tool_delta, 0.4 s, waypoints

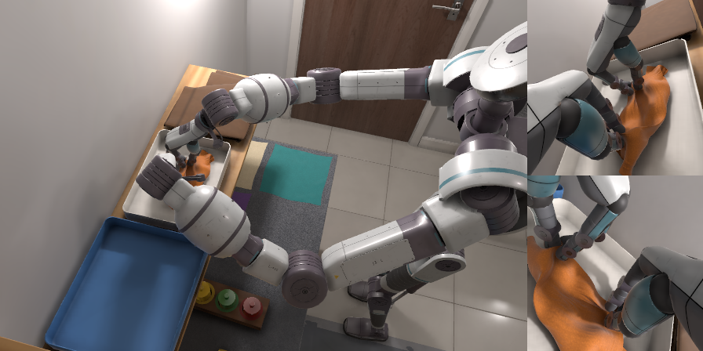R -204 1156 866, -1 100 0, -100 -1 -1, 2, tips 21 41 154, 30 63 155, 6 65 155. L -227 1120 744, -1 100 2, 28 2 -96, 0, tips 21 -47 153, 30 -63 154, 6 -60 154. Base. Camera 1522, 3 82 58, 100 -4 0

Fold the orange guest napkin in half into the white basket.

R499501503500500500498t500507499i500497500m500496499 L499500500t504469487i498519491m501510495 B500500500
